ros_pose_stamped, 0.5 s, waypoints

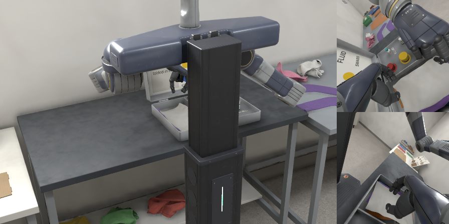R 303 -190 117, 1 15 -99, 1 99 15, 32, tips 15 23 124, 24 71 125, 6 70 125, -10 40 66, -21 39 60. L 456 -168 131, 1 13 -99, 1 99 13, 33, tips 15 -23 124, 24 -71 125, 6 -71 125, -10 -41 66, -22 -39 59. Base. Camera -1145 629 924, 81 -38 -45, -44 -90 -3
right_pose: {position: {x: 0.3030, y: -0.1897, z: 0.1172}, orientation: {x: 0.006, y: 0.997, z: 0.075, w: 0.004}}
right_gripper: {position: 0.0321}
right_thumb: {thumb_x: 0.0145, thumb_y: 0.0233, thumb_z: 0.1241}
right_index: {index_x: 0.0240, index_y: 0.0708, index_z: 0.1249}
right_middle: {middle_x: 0.0064, middle_y: 0.0701, middle_z: 0.1251}
right_ring: {ring_x: -0.0097, ring_y: 0.0403, ring_z: 0.0661}
right_little: {little_x: -0.0213, little_y: 0.0394, little_z: 0.0599}
left_pose: {position: {x: 0.4564, y: -0.1684, z: 0.1308}, orientation: {x: 0.005, y: 0.998, z: 0.063, w: 0.004}}
left_gripper: {position: 0.0330}
left_thumb: {thumb_x: 0.0145, thumb_y: -0.0227, thumb_z: 0.1242}
left_index: {index_x: 0.0237, index_y: -0.0706, index_z: 0.1255}
left_middle: {middle_x: 0.0061, middle_y: -0.0708, middle_z: 0.1252}
left_ring: {ring_x: -0.0103, ring_y: -0.0407, ring_z: 0.0655}
left_little: {little_x: -0.0217, little_y: -0.0389, little_z: 0.0592}
base: {forward: 0.0000, left: 0.0000, turn_left: 0.000}

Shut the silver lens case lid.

right_pose: {position: {x: 0.3059, y: -0.1958, z: 0.1512}, orientation: {x: 0.007, y: 0.999, z: 0.042, w: 0.002}}
right_gripper: {position: 0.0350}
right_thumb: {thumb_x: 0.0150, thumb_y: 0.0221, thumb_z: 0.1241}
right_index: {index_x: 0.0240, index_y: 0.0715, index_z: 0.1249}
right_middle: {middle_x: 0.0064, middle_y: 0.0711, middle_z: 0.1250}
right_ring: {ring_x: -0.0097, ring_y: 0.0402, ring_z: 0.0660}
right_little: {little_x: -0.0210, little_y: 0.0392, little_z: 0.0593}
left_pose: {position: {x: 0.4502, y: -0.1342, z: 0.1592}, orientation: {x: 0.004, y: 1.000, z: 0.028, w: 0.003}}
left_gripper: {position: 0.0340}
left_thumb: {thumb_x: 0.0147, thumb_y: -0.0223, thumb_z: 0.1243}
left_index: {index_x: 0.0237, index_y: -0.0710, index_z: 0.1255}
left_middle: {middle_x: 0.0061, middle_y: -0.0715, middle_z: 0.1252}
left_ring: {ring_x: -0.0103, ring_y: -0.0407, ring_z: 0.0657}
left_little: {little_x: -0.0211, little_y: -0.0391, little_z: 0.0591}
base: {forward: 0.0000, left: 0.0001, turn_left: 0.000}
